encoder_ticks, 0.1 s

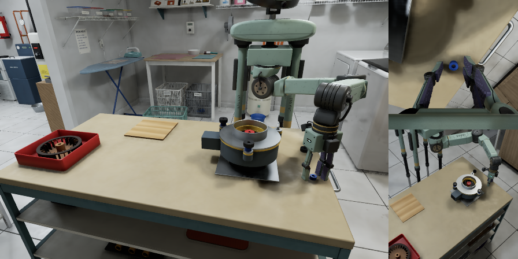R joints -63 99 82 91 81 97 123, 745 156 20, 0 0 -100, -46 89 0, 45. Torso joints 619. Base. Camera 1412 -30 456, -87 -26 -42, -27 96 -3
1330,3169,2986,3088,2970,3153,3447,45,619,0,0,2048

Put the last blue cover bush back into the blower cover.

1330,3169,2986,3088,2970,3153,3447,9,619,0,0,2048
